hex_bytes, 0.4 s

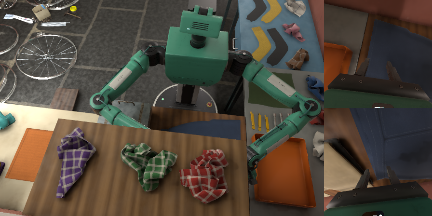R -28 1215 267, -5 92 -38, 99 0 -15, 51. L 374 1195 178, -7 85 -52, -99 0 13, 52. Base. Camera 1277, -1 88 47, 100 1 0

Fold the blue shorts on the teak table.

5FC80D9387FB7C4803895AE280FAB67E68468168A5800800800
